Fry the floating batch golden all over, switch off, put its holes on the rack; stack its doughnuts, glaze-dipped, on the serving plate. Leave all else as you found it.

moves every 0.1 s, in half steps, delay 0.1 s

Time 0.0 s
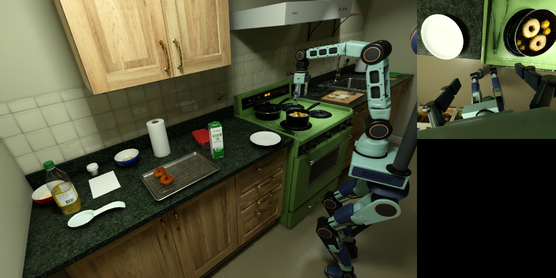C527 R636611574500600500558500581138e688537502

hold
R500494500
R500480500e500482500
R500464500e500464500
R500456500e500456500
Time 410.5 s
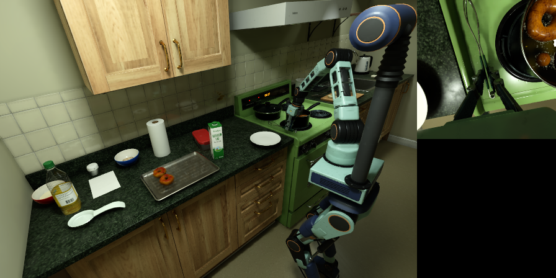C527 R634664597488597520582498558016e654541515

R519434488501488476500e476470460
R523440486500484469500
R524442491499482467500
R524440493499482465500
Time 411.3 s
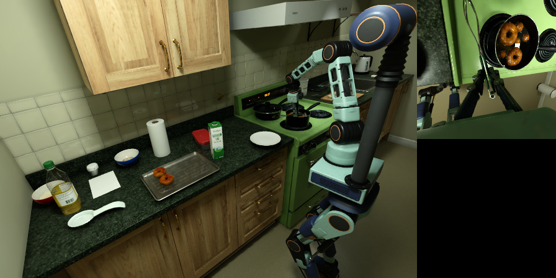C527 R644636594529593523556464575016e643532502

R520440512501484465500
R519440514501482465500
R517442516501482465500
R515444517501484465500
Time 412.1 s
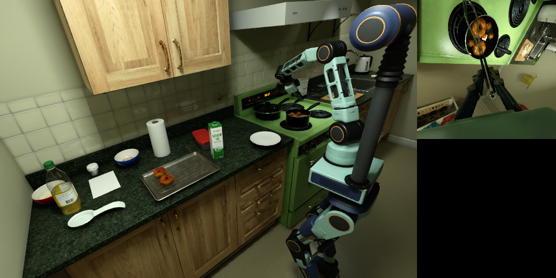C527 R650612601564568537511445583016e635532499

R507460518501484465500
R505464517501482465500
R503466517501482465500
R501472513501484465500
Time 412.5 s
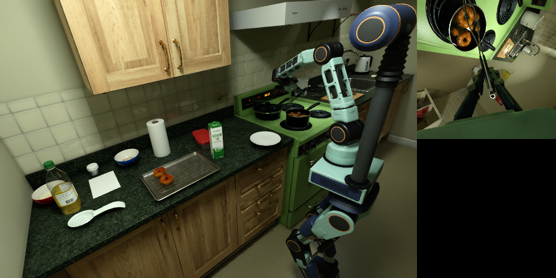C527 R651604605574550546485445582016e632532500

R500478510503484466500
R498484508501482465510
R507494504500484469508
R521508498501486474500
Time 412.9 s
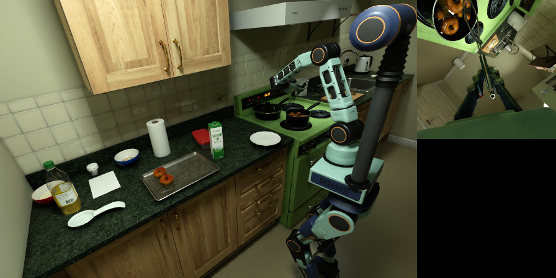C527 R652600607577530556462451579025e629533500

R545526491501492484500
R562538484
R561536484
R548528485
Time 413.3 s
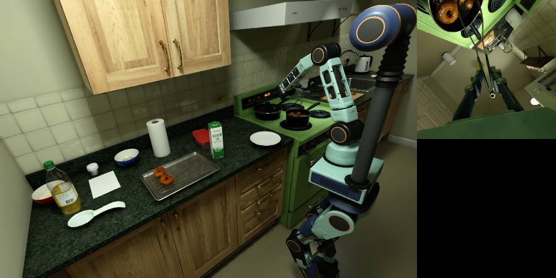C527 R663607605577524559456453577025e631533500

R524516491
R507504497
hold
hold
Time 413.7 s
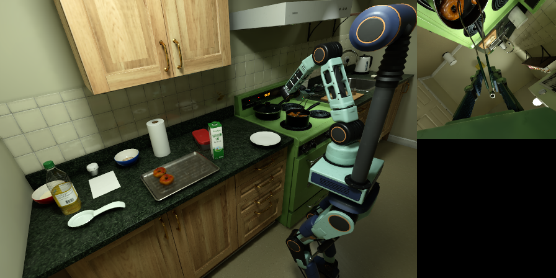C527 R666609604577524559456453577025e632533500

R507504506501504496500
R512510511502506490500e495520532
R507526518504506491500
R502538521504504493500
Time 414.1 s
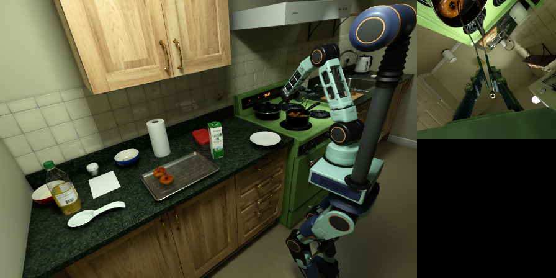C527 R668612606580519556457454578025e631537506

R496542522
R494538521
R494534517
R495528515
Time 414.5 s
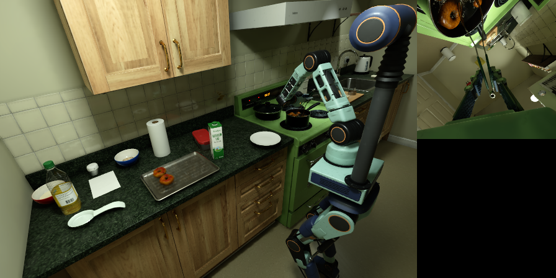C527 R667620610581517556456455578025e627543514

R496518509
hold
hold
R500498498500500500490
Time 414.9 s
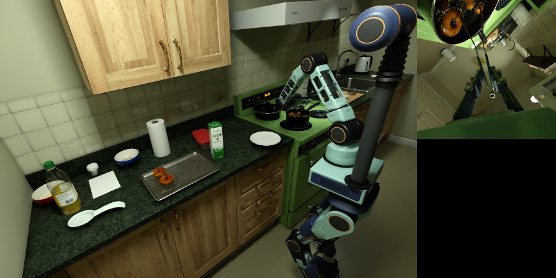C527 R667623611581518556456455578025e627544516

hold
hold
hold
hold
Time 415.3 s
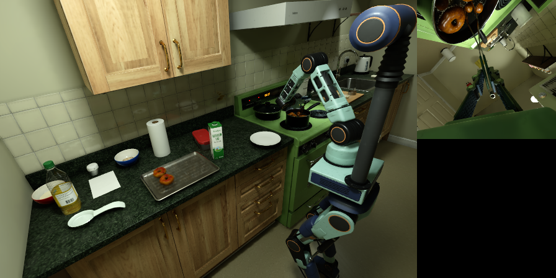C527 R667622611581518556456455578017e627544516

hold
R498496502
R495478503495498495500
R492458507488498491500
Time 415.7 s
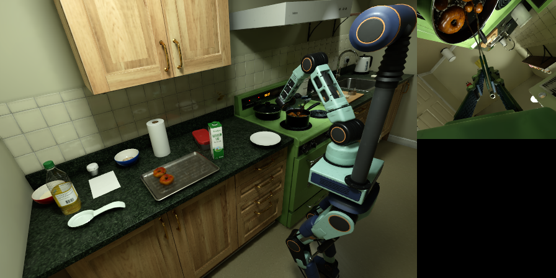C527 R666621612581517556455457578017e627544515

R487442512482496486500
R482438519479494483500
R477456530475494481500
R475478542476494479500
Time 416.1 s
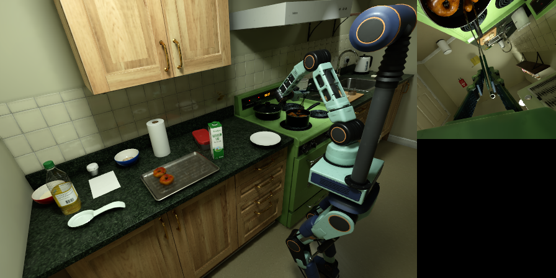C527 R662609616581517556448475582017e627541512

R474492548474494478500
R472494547474494478500
R472496545476492479500
R470500547474492478500
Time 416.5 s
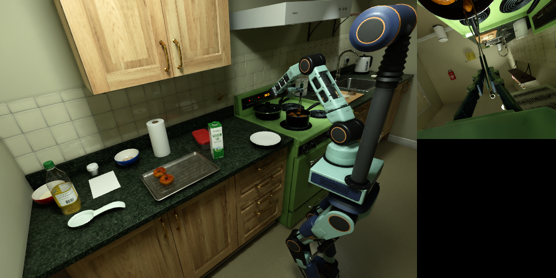C527 R656608626581515557443500582017e623547518

R470504547474492478500e489532532
R468508544474492478500e489534532
R471512543474492478500
R469516542474492478500
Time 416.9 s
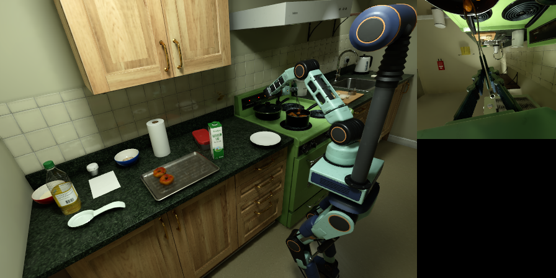C527 R650609636581513558441526576017e620555525

R471524541476492479500
R476534536478492479500
R485548523481494484500
R494560511486496489500
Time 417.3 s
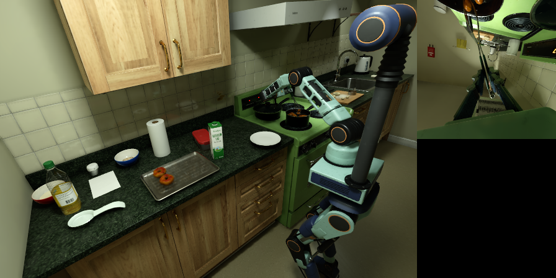C527 R644617643580511559443548567017e616565531

R497560505489496492500
R499546504493496494500
R500526502496498497500
R500508500498500500511
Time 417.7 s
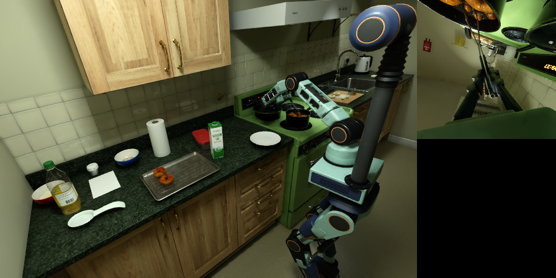C527 R644627644579511560444554563017e615570534

hold
hold
hold
hold
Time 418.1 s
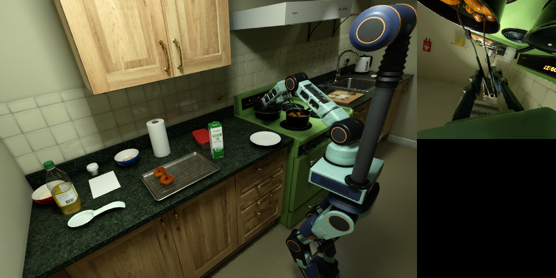C527 R644627644579511560444554563029e615570534

hold
R498496502
R491484506
R481468510
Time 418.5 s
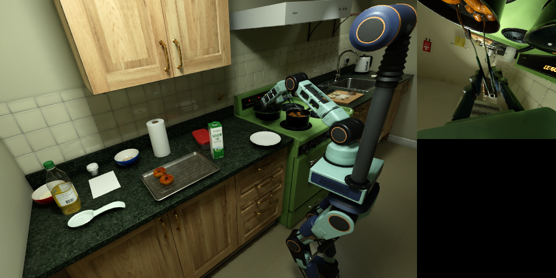C527 R643626645579511560444554563029e615570534

R477456514
R472450515e502496498
R467444510503498505500
R462440498506496509500
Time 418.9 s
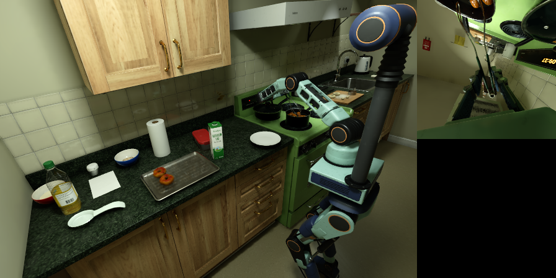C527 R637615648579512560443553563029e615569533

R453434480511494517500
R452438465514492523500
R453440462515492526500
R451446459515492528500
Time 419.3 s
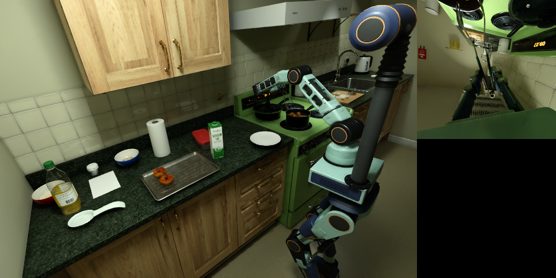C527 R627601641573519566433537564029e615556523

R449460461515492528500
R451472459515492528500
R453484460515492526500
R456490464513492525500
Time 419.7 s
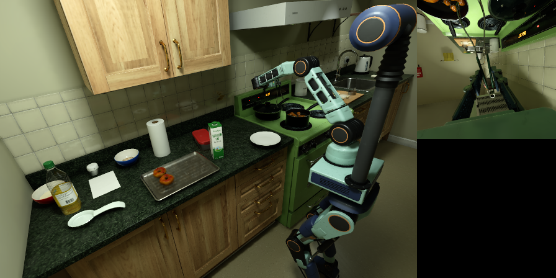C527 R616595632563525573423514562029e617545513

R465496472510494520500
R476498479507496516500
R488500489
R496500497502500502500
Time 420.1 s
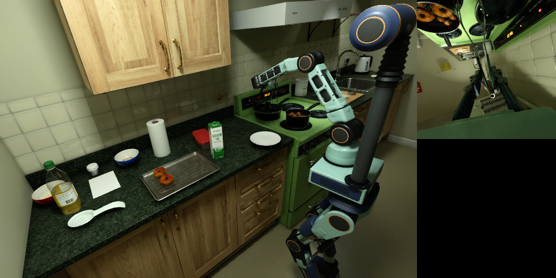C527 R610594627557528577419502559029e618541508

hold
hold
R502498500
hold
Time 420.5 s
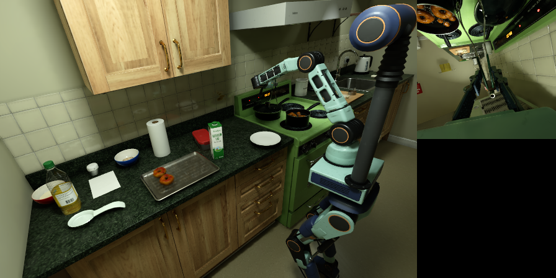C527 R610594628557528577420501559029e618541508

hold
R502500500500500500485
R506504501499506506500
R514508501500512512500
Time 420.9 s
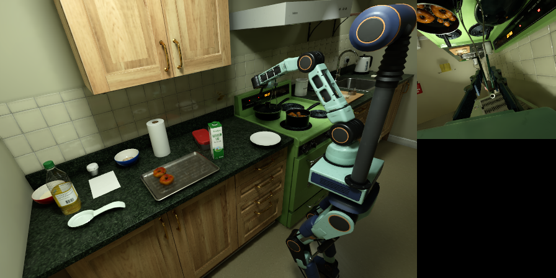C527 R611594628558529576421500561018e618541508

R523514499498518520500e511508517
R529516496497522524500
R534520495496524528500
R532522492498524528500
